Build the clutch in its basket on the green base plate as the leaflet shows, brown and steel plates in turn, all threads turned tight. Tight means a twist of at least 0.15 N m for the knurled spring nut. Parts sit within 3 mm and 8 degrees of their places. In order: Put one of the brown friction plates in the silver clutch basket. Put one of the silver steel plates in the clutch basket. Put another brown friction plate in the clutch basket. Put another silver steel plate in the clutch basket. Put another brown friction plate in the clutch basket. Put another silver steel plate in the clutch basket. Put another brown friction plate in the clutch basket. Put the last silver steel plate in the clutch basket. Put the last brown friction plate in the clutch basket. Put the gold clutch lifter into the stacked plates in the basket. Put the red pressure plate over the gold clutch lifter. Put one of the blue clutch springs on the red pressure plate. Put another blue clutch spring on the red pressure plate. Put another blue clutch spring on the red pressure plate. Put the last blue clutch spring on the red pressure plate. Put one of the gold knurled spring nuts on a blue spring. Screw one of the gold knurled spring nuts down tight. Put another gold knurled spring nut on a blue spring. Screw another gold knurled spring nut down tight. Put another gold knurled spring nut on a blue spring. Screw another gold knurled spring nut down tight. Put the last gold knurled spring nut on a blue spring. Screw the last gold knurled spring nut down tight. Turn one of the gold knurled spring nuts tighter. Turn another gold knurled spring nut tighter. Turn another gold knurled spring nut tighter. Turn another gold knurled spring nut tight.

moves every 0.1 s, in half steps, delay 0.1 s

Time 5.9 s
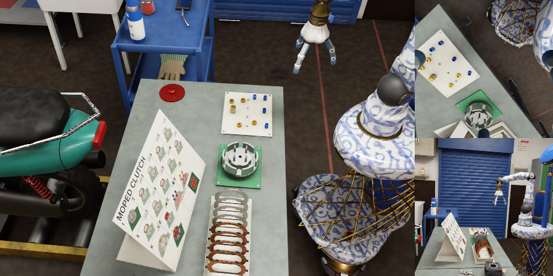C549 R584722536499600500532500405142t500418647i571541647m429541647e662646514

hold
R492498484502494504500t500506500i495497500m505497500
R477496460504486508500t500512500i490494500m510494500
R463496437504478514500t500511500i490494500m510494500
R453494421504474518500t500509499i491495499m509495499
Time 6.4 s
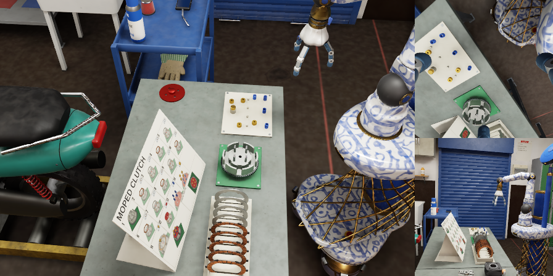C549 R581722530495600501538503407129t500427647i563536647m437536647e663646514

R451494413506470520500t500506500i491495500m509495500
R451494411506470520500t500505500i490495500m510495500
R449494411504470520500t500506500i490494500m510494500
R449494413504470520500t500507500i490494500m510494500
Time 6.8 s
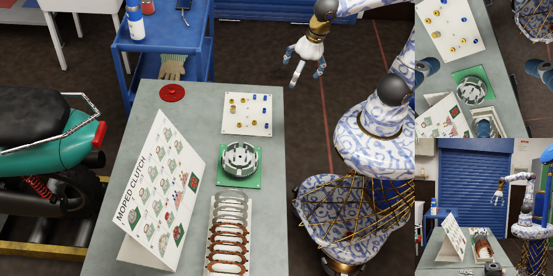C549 R571721512482598504555513418106t500436647i551530647m449530647e663646515

R449494413506470520500t500508500i490494500m510494500
R449492411506468522500t500508500i490494500m510494500
R449494411504468522500t500508500i490494500m510494500
R449494413504470520500t500508500i490494500m510494500
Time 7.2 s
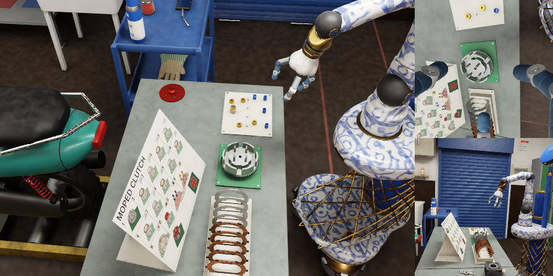C549 R561719496469595503568525431084t500444647i541524647m459524647e658645512

R449494413504470520500t500508500i489494500m511494500
R449494415504470520500t500511500i489494500m511494500
R457496427504474518500t500512500i489494500m511494500
R467496442504480514500t500512500i489494500m511494500
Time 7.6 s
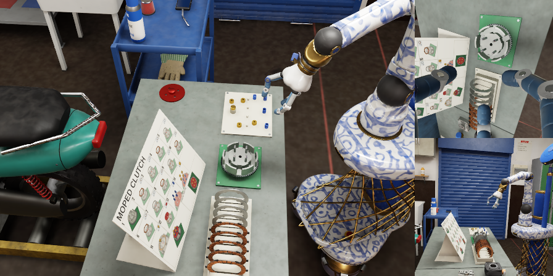C549 R550718477456590499577537448058t500455647i528517647m472517647e652645507

R480496466502486510500t500512500i489494500m511494500
R490498486t500513500i495497500m505497500
Rt500513500i496497500m504497500
R500500500t500510500i498499499m502499499
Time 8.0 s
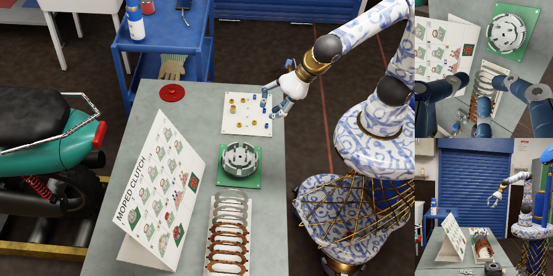C549 R545717469450587496579543457028t500474647i517510647m483510647e649645504

Rt500508496i487492493m514492493
Rt500503500i499499500m501499500
Rt500506498i494496497m506496497 B500503499
Rt500514494i486492491m514492491 B500509497
